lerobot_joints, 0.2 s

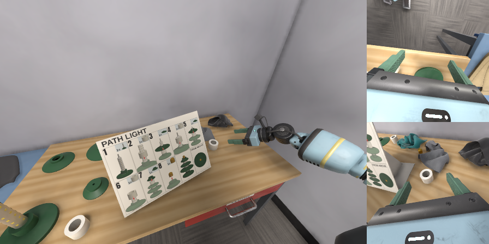R joints 76 68 -60 86 -59 34 -53, 617 -376 926, 64 58 -51, 67 -74 0, 90. L joints 128 104 -111 137 -98 86 -147, 278 437 903, -1 -1 -100, 0 100 -1, 110. Torso joints 425. Base. Head -12 34. Camera 190 -18 1352, 81 -17 -56, -20 -98 0
{"right_j1.pos": 76.1, "right_j2.pos": 68.0, "right_j3.pos": -60.4, "right_j4.pos": 86.5, "right_j5.pos": -59.1, "right_j6.pos": 33.9, "right_j7.pos": -53.1, "right_grip.pos": 82, "left_j1.pos": 127.5, "left_j2.pos": 104.3, "left_j3.pos": -111.4, "left_j4.pos": 136.6, "left_j5.pos": -98.1, "left_j6.pos": 86.3, "left_j7.pos": -146.9, "left_grip.pos": 100, "t1.pos": 425.3, "forward.pos": 0.0, "left.pos": 0.0, "turn_left.pos": 0.0, "pan.pos": -11.6, "tilt.pos": 34.4}

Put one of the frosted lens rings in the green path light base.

{"right_j1.pos": 74.7, "right_j2.pos": 63.3, "right_j3.pos": -57.7, "right_j4.pos": 79.4, "right_j5.pos": -54.8, "right_j6.pos": 40.3, "right_j7.pos": -63.4, "right_grip.pos": 82, "left_j1.pos": 127.5, "left_j2.pos": 104.4, "left_j3.pos": -111.4, "left_j4.pos": 136.7, "left_j5.pos": -98.1, "left_j6.pos": 86.3, "left_j7.pos": -146.9, "left_grip.pos": 100, "t1.pos": 425.3, "forward.pos": 0.0, "left.pos": 0.0, "turn_left.pos": 0.0, "pan.pos": -11.6, "tilt.pos": 34.4}
